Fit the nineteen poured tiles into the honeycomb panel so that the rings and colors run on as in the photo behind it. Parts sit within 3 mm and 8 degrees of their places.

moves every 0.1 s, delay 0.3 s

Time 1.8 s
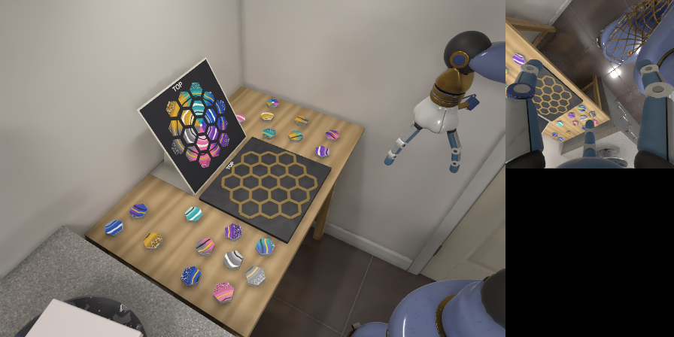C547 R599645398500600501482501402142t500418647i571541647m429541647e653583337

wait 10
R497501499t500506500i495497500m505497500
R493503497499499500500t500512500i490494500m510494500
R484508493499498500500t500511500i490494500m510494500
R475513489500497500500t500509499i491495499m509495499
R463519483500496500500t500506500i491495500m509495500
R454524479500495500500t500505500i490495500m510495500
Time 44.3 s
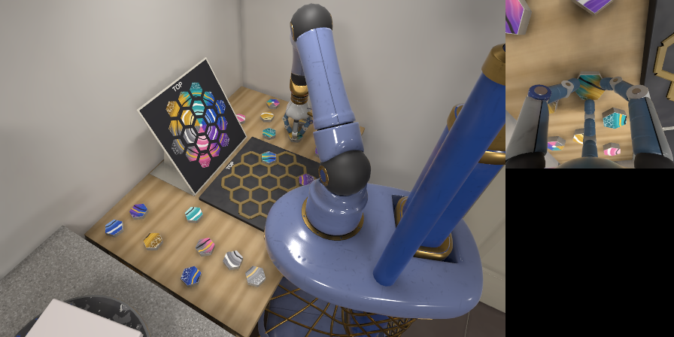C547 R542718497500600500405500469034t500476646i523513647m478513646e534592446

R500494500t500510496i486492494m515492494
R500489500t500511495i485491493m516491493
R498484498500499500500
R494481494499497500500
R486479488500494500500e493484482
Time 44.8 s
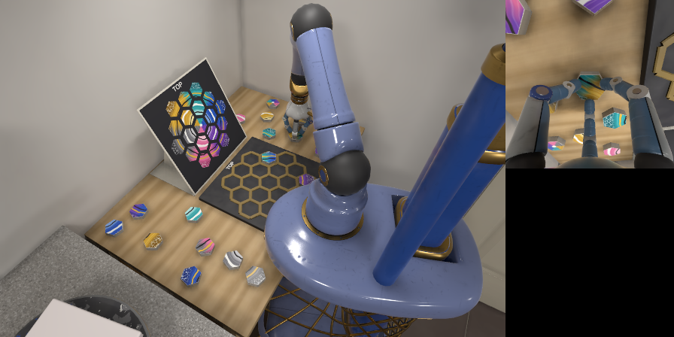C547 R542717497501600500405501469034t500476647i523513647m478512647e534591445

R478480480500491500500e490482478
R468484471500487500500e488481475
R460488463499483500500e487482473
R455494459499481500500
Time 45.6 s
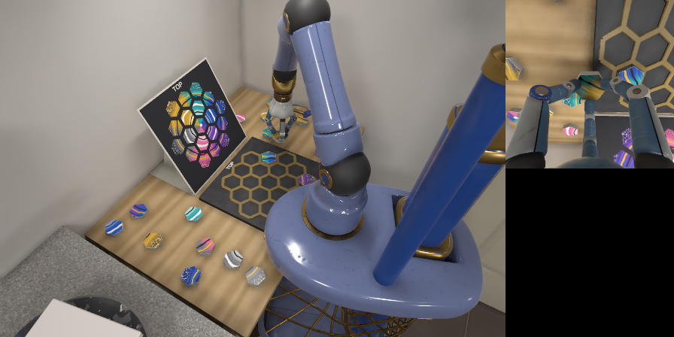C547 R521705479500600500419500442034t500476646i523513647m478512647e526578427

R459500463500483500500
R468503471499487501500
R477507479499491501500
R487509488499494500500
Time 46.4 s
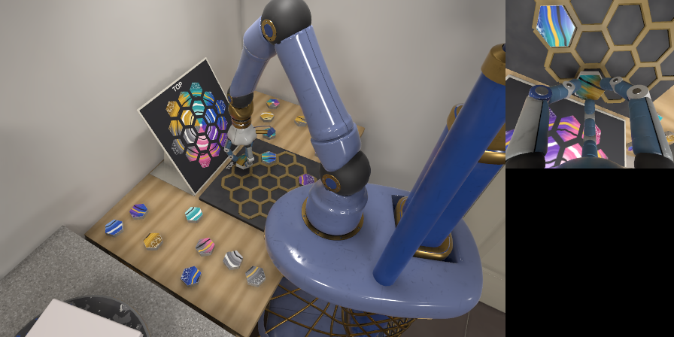C547 R492707453501600500448500415034t500476646i523513647m478512647e516576417

hold
R500500500
hold
hold
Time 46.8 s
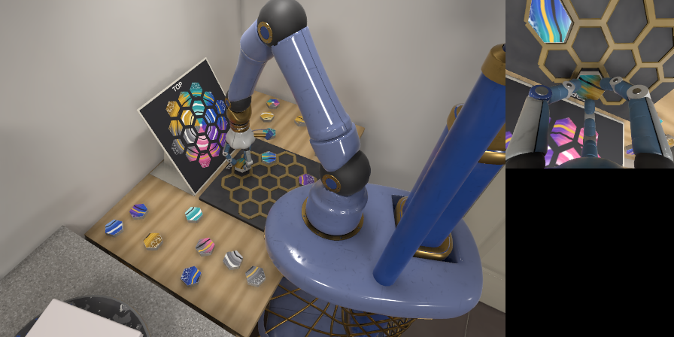C547 R491709453500600500449500414034t500476646i523513647m478512647e515577417

R500505500500500501500
R499509499
R499510499
R499508500
R500507500
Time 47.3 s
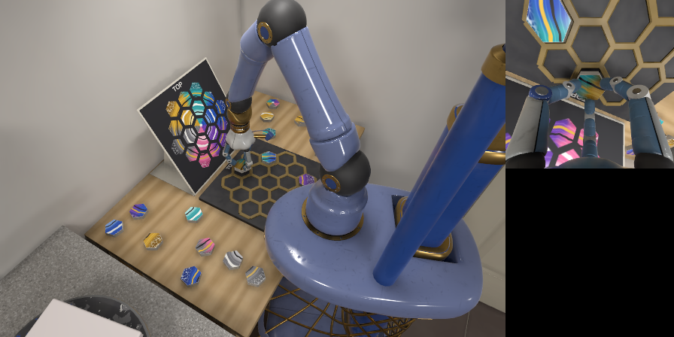C547 R491712453500600500449500414034t500476646i523513647m478512647e515578419

R501506500t500512496i484491493
R501504500t500508497i488494495m511494495
R500502500t500500499i497498498m503499498
R500501500t500494500i502501499m497502499
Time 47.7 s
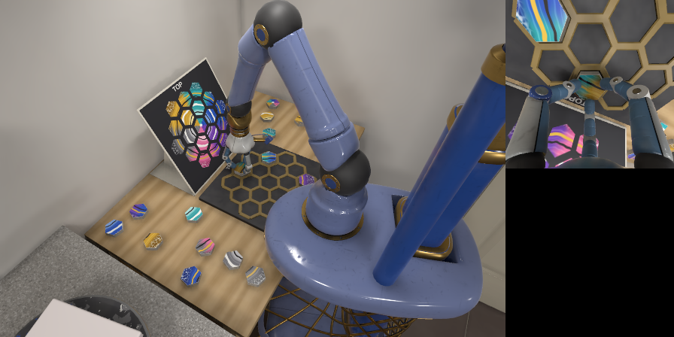C547 R491714453500600500449500414034t500476646i523513647m478513647e513580421

R500500500t500493501i503502500m496503500
R500496500t500493501i504502500m495503500
R500492499t500494501i502502501m497502501
R498488496500499500500t500499500i501501500m499500500
R496486491499498499500
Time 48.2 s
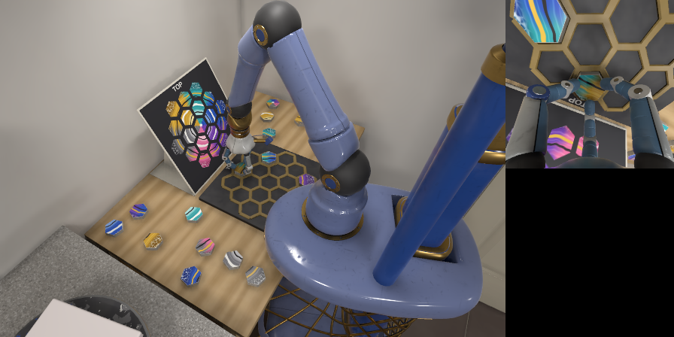C547 R491714453500600500449500414041t500472647i525514646m476514646e513580420

R491486480499496499500t500502500
R486488468500494500500t500499500i502501500m498501500e497490475
R477493456500491500500
R469497448500489500500
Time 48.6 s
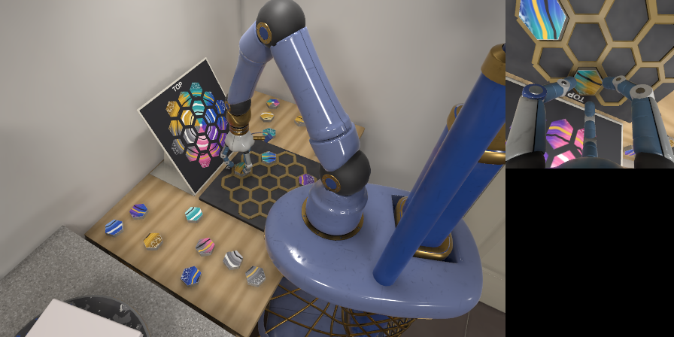C547 R490710450500600500451500413045t500469647i526515647m474515647e515576415

R462499447500488500500
R457499450500487500500
R452500456499486500500
R448500463499486500500
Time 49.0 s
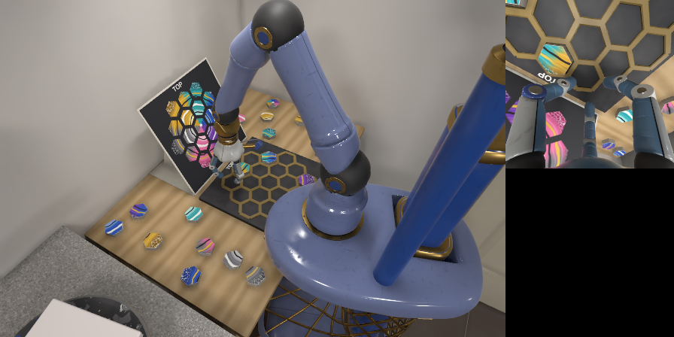C547 R476707429500600500465500406048t500468647i528516647m472516647e510574403

R444500471499486500500
R441500477500487501500
R436500485500487501500e471525493
R433500492499487501500e469530497
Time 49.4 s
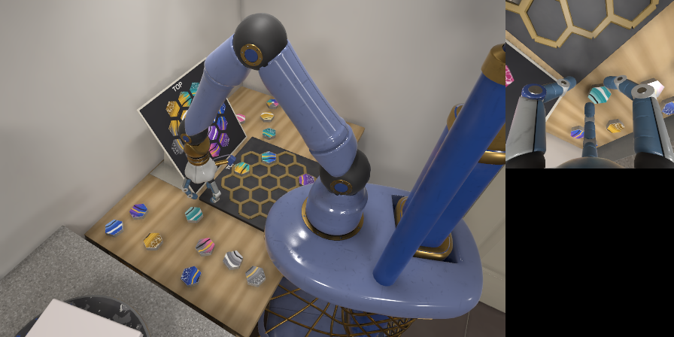C547 R458707414501600500482500402049t500468647i528516647m472516647e500579396

R435500499499487501500
R440501505500489502500
R451508507500491502500
R463515508500494501500
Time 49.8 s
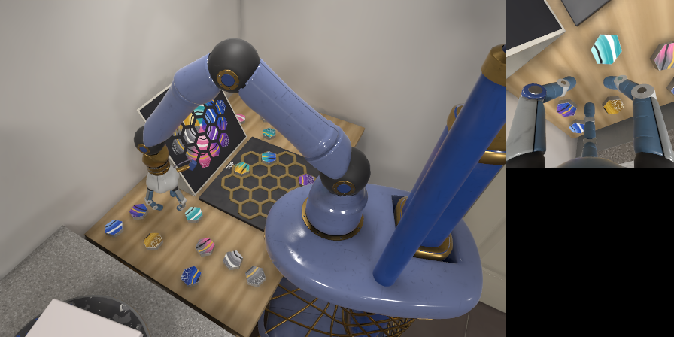C547 R431707409501600500501500400049t500468647i528516647m472516647e488591394

R477515507500496501500
R487509505
R494504503
hold
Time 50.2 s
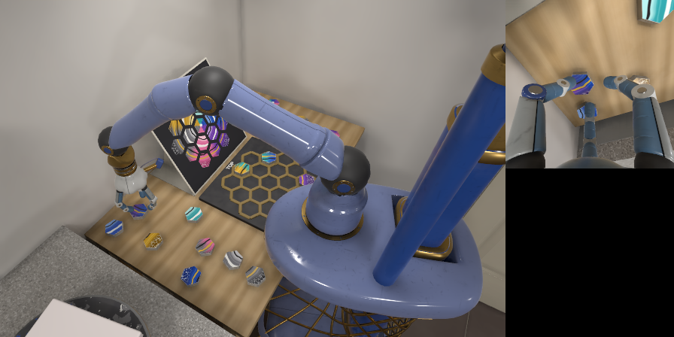C547 R412711411502600500512500401049t500468647i528516647m472516647e478605397

hold
hold
hold
hold
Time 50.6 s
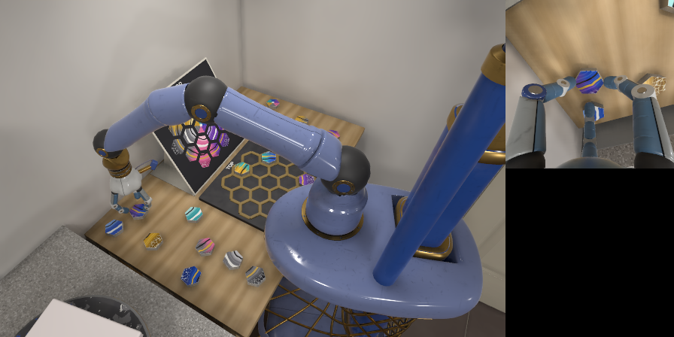C547 R410713412501600500513500401049t500468647i528516647m472516647e478607397

R499505500
R498511499
R498513499
R500511500
R500507500
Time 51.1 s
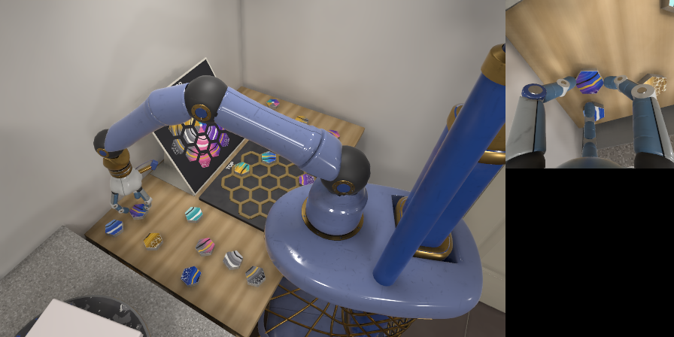C547 R410714412500600500513500401049t500468647i528516647m472516647e477609398

R500504500t500504500i497498500m503499500
R500502500t500509500i493496500m508496500
Rt500513500i489494500m511494500
Rt500508500i493496500m510494500
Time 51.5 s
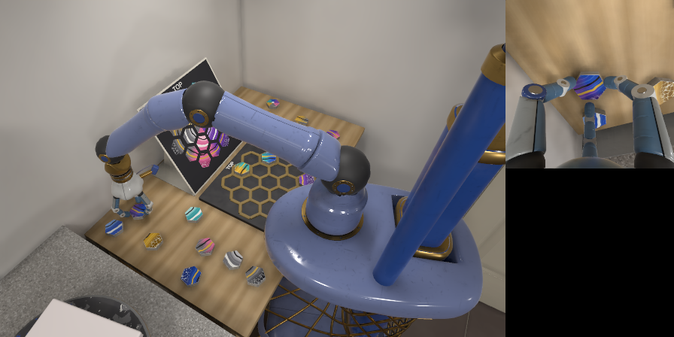C547 R409718412500600500513500401048t500469647i528516647m472516647e476611398

Rt500506498i493496498m507496498
Rt500507497i489494495m510494495
Rt500508496i488493494m511494494
R500501500t500509496i487493494m512493494
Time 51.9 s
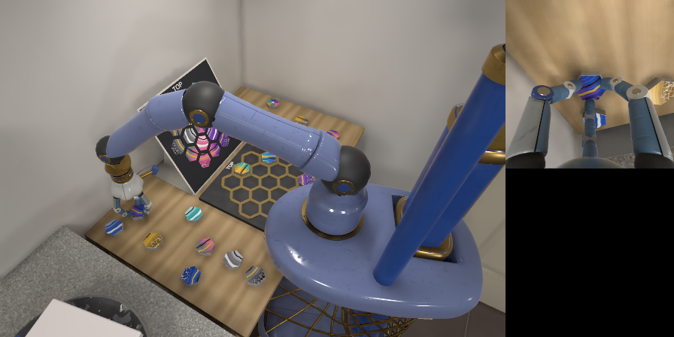C547 R409718412500600500513500401034t500477647i523513648m478513648e476610398

R500499500i485492494m514492494
R500494500t500510495i484491493m515492493
R501489500
R503483500500502500500
R508480500500506500500
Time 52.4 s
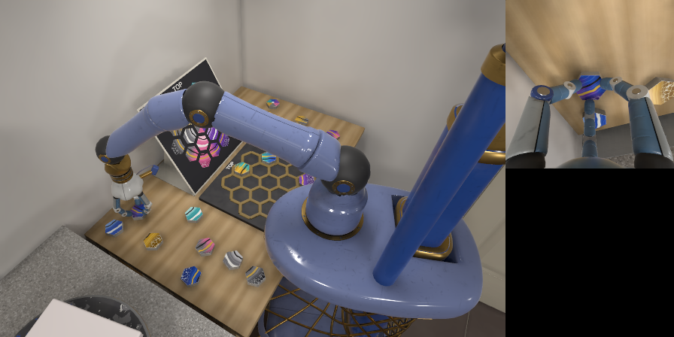C547 R409717412500600500513500401034t500477647i523513647m477513647e476610398

R518479500500513500500
R528480500500521500500
R540483500500531500500
R550488501500539499500
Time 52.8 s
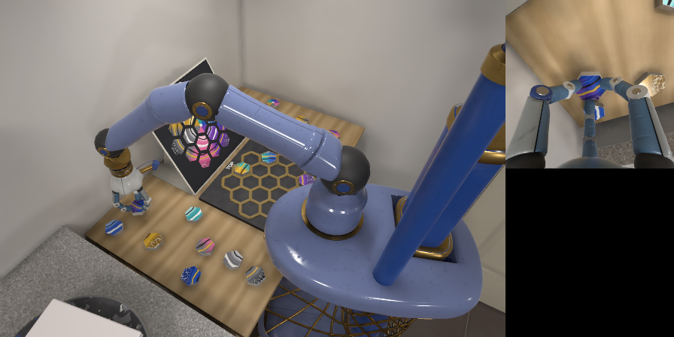C547 R413710412500600500504500400034t500477646i523513647m477513647e480602397

R557494503500544498500e525467485
R560498505500548498500e525471485
R560500507500549499500e525475488
R561500510500549499500e524478492
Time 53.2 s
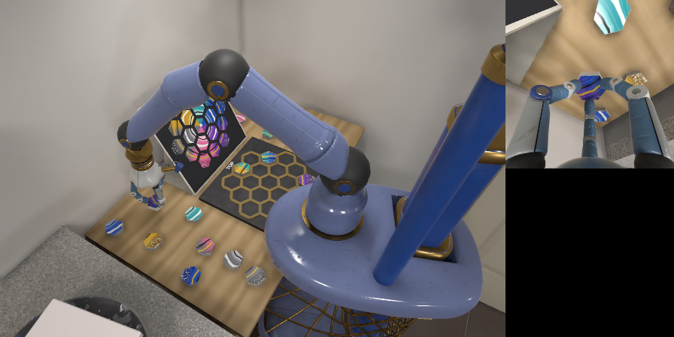C547 R432705412499600500454500411034t500477646i523513647m477513647e490587392

R560500512500549499500e523481494
R559500513499549498500e521484496
R558500514499549498500e520486499
R557500517500549498500
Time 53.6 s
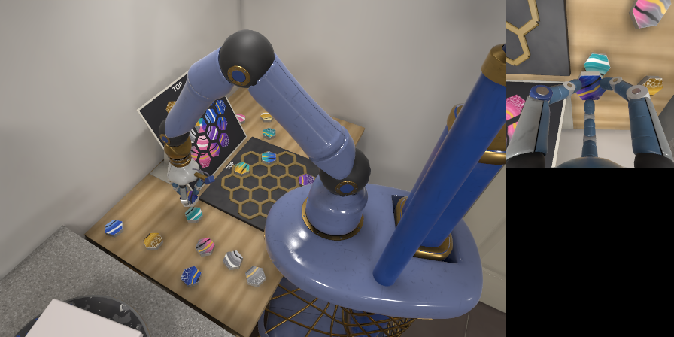C547 R457704415498600500407499462034t500477646i523513647m477513647e501578388

R557500519500549499500
R556500521500549499500
R555500523500549499500
R554500525500549498500
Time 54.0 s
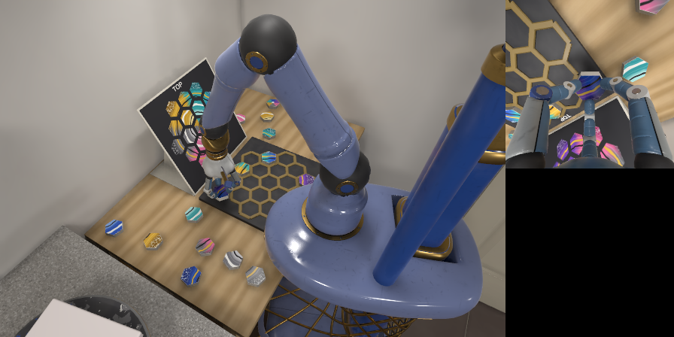C547 R481705422499600500405499532034t500477646i523513647m477513647e510572390

R553500526500548498500
R553501528500548499500
R553501531500549499500
R551500533500548499500e499505522
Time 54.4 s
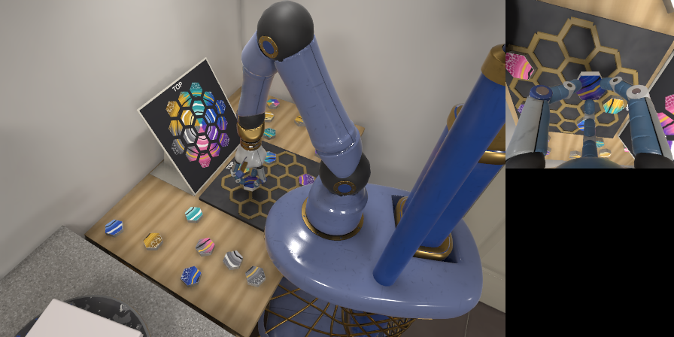C547 R504704431499600500448500586034t500477646i523513647m477513647e516569395

R546500532500544499500e495508522
R541501530500540499500
R533505525500531499500
R524508518500523499500
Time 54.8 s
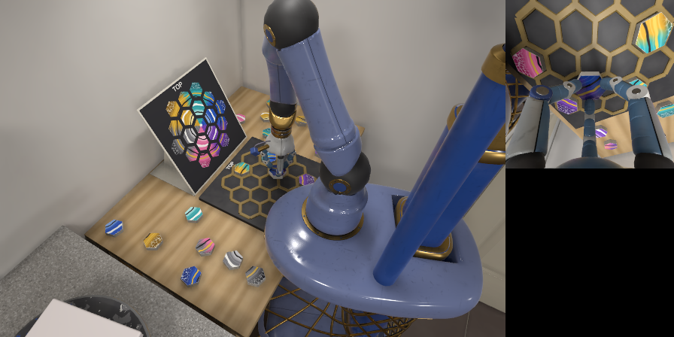C547 R526704444499600500514501599034t500477646i523513647m477513647e517571405

R514508512501514499500
R507507506501507499500
R503506502500503499500
R501505501
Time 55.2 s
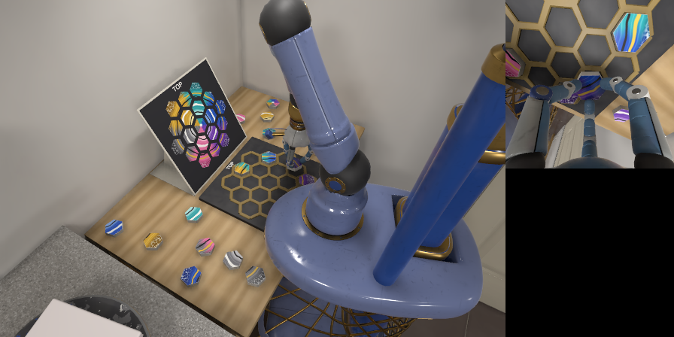C547 R536707452499600499548501588034t500477646i523513647m477513647e516575414

hold
R500501500501500500500
R500500500
hold
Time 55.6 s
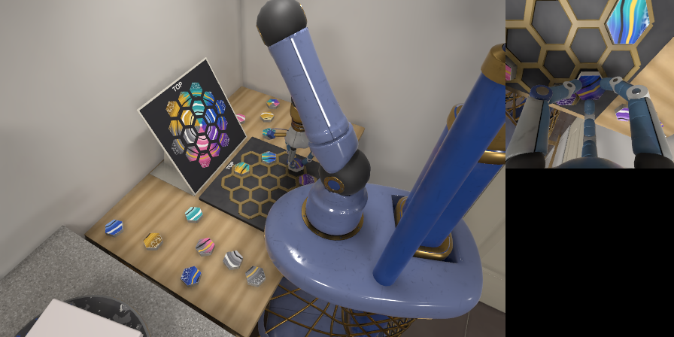C547 R537709452500600499551501586034t500477646i523513647m477513647e515577416

hold
hold
R500505498501499500500
R501509497502499500500
R502509497
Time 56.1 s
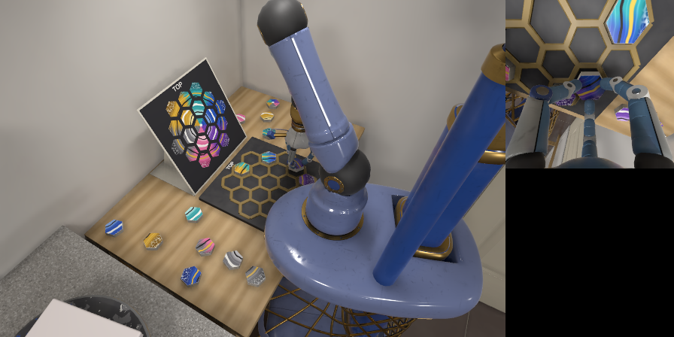C547 R537709452500600500551500586034t500477646i523513647m477513647e515577416

R501507499501500500500
R500507500
R500506500t500511496m515491493
R500504500t500507497i488493495m511494495
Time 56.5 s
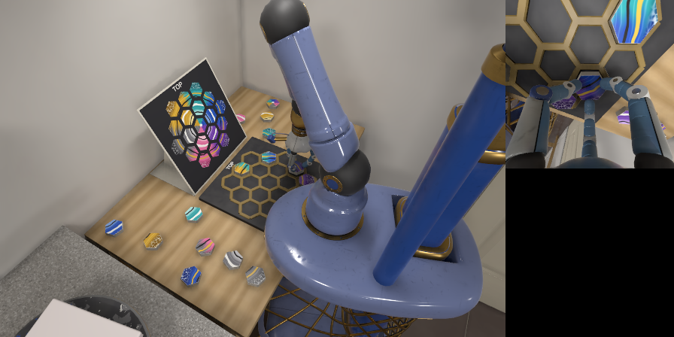C547 R538713451500600502550498587034t500477646i523513647m477513647e517578419

Rt500499499i496498498m503499498
Rt500494500i502502499m497502499
R500499500t500493501i503503500m497503500
R500496500t500492501i504503500m496503500
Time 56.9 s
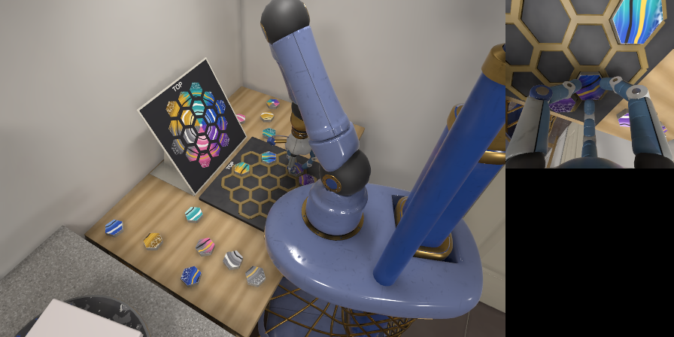C547 R538714451500600503550498586034t500477646i523513647m477512647e517578421

R500492500t500496501i503502500m498502501
R500488503499499500500t500499500i501500500
R501486509497498500500t500501500
R503487519497496500500
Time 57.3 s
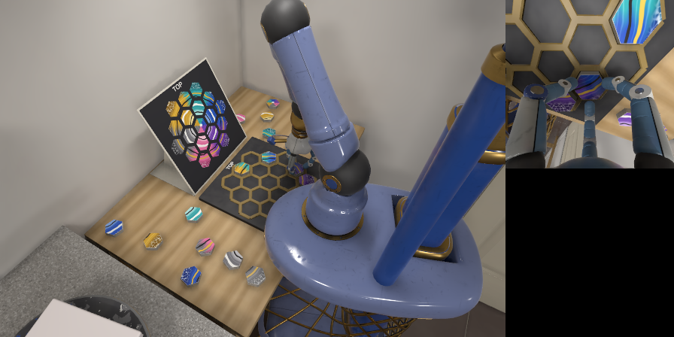C547 R538713452500600502550498587045t500469647i526515647m474515646e517577419

R505489530499494500500t500498500i502501500m498501500
R507493544500491500500
R509498555500488500500
R510501564500486500500
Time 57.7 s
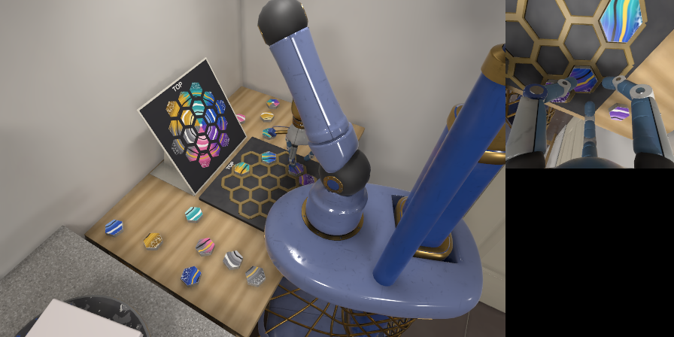C547 R539707459500600500545500589045t500469647i526515647m474516647e516578419

R510501567501486501500e503528537
R510500568501485501500e506529537
R511500568502485501500e510530536
R510500563502486501500
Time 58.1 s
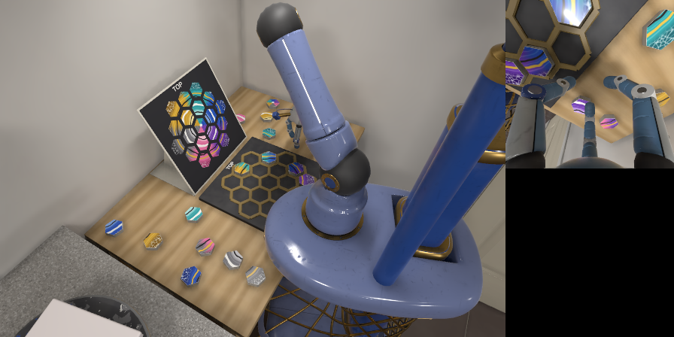C547 R543707484500600499528501596049t500467647i528516647m472516647e515588433

R509502556501488500500
R507508544502491500500
R505515532502493501500
R502514520502495501500
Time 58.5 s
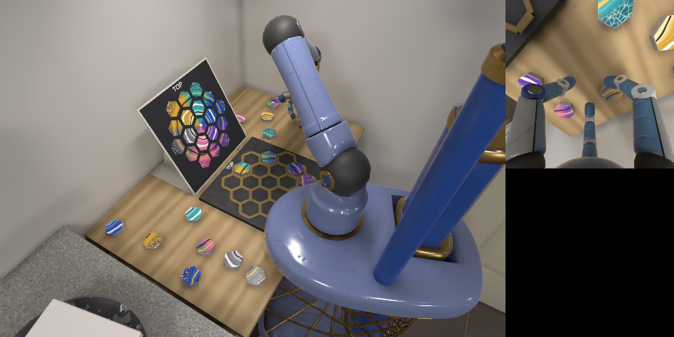C547 R548707510500600498508502600049t500467647i528516647m472516647e520601447

R501509512
R500504505
R500502502
hold
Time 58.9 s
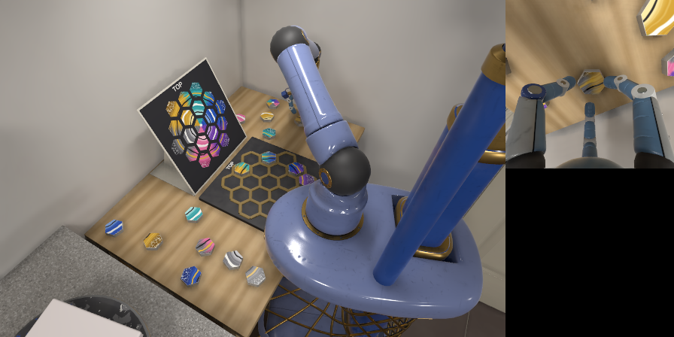C547 R550712519500600499501501600049t500467647i528516647m472516647e524609454

hold
hold
R501504500
R501509501500501500500
R501512501
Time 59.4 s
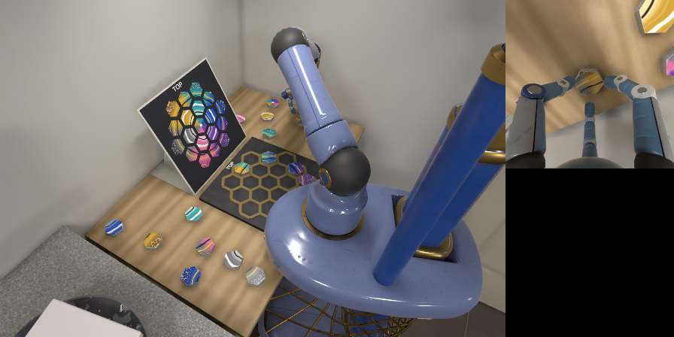C547 R550713520500600500501500600049t500467647i528516647m472516647e524609454

R501510500
R501507500
R500505500t500503500i497499500m503498500
Rt500509500i492496500m508495500
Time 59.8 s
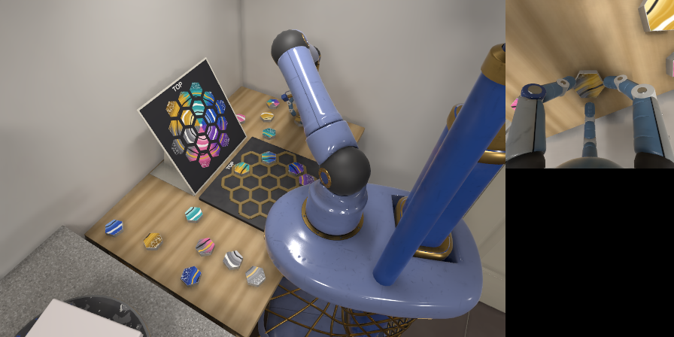C547 R550717520500600500502500600049t500467647i528516647m472516647e524612455

Rt500513500i489494500m511493500
R500500500t500501500i492495500m505497500
Rt500502498i496497498m505497497
Rt500508497i490494495m512494495
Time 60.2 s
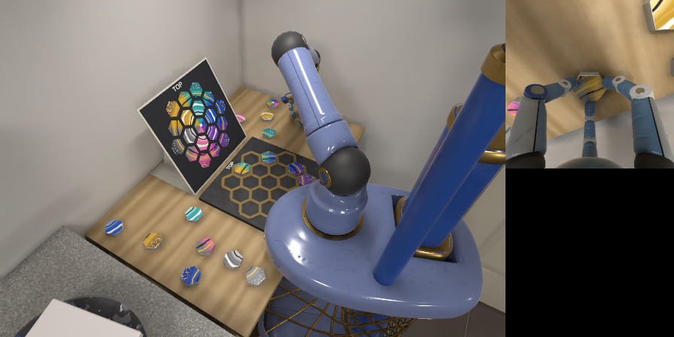C547 R550718520500600500502500600035t500476647i522513647m477513648e525612455

Rt500510497i489494495m512494495
R500500499t500511497i488494495m513493495
R500499499t500511496i486492494m514492494
R500494499t500512496i485492494m515491494
R500489499t500509497i488493495m513493495
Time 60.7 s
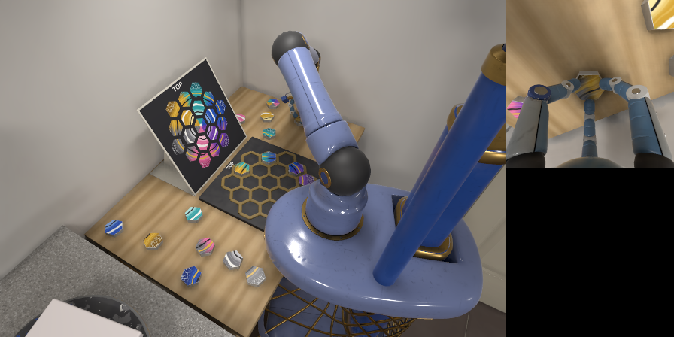C547 R550718520500600500502500600034t500476647i522513647m478513647e525612455

R498484497
R496480494500501500500
R490479484500503500500
R484479474500504500500
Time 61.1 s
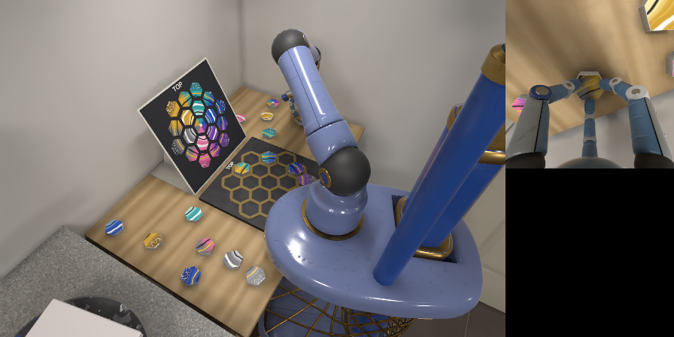C547 R550714520500600500502500600034t500476647i522513647m478513647e524609454

R477483462499506500500e478472471
R471487453499507500500t500511496i486492494m515491494
R467493446499508499500t500512495i485491493m516491493
R465498442499509499500t500513495i484491492m517490492
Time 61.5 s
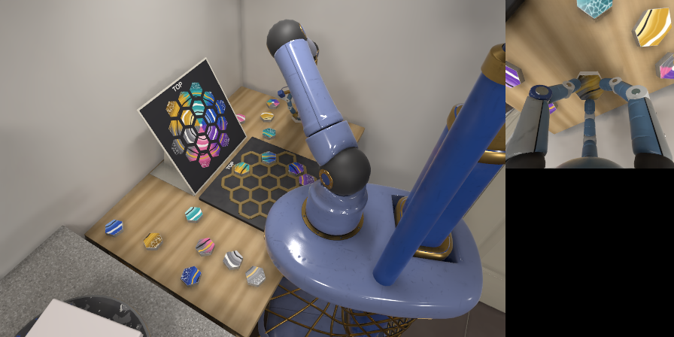C547 R542705507499600501509500600034t500476647i522513647m478513647e519599445

R464500440499509500500
R464500440499509500500
R464499440498509499500e484483455
R464500440498509499500e485486454
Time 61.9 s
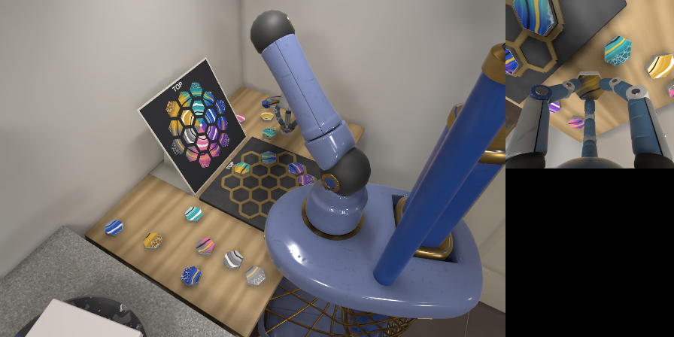C547 R529704487500600501520499598034t500476647i522513647m478513647e510587428

R465500441499509500500e489487454
R465500441499510500500
R465500441499509500500
R465500442499509500500
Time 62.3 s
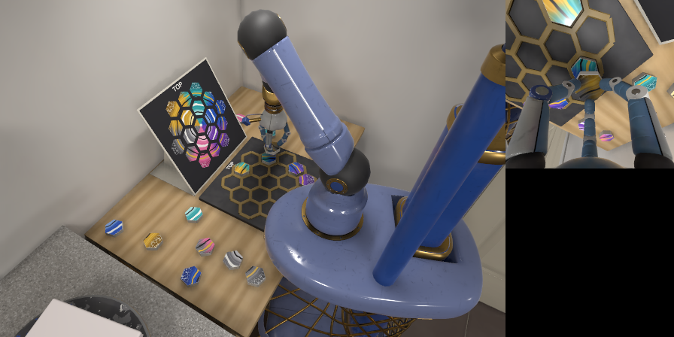C547 R514704462500600501532499595034t500476647i522513647m478513647e505580409

R469500446499508500500
R472500452499507500500
R478504463499506500500
R483507473499504500500
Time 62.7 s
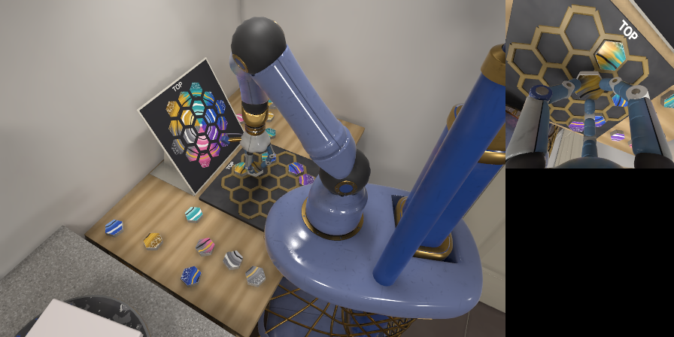C547 R499704439500600501544499590034t500476647i522513647m478513647e504576390

R490508484499503500500
R495507491t500509497i488493495m513493495
R498506496
R499505499
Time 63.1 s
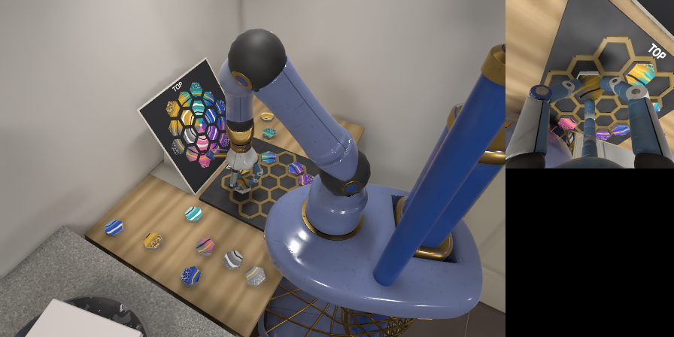C547 R491707427500600500550500586034t500476647i522513647m478513647e502576381

R499503500
hold
R500500500
hold
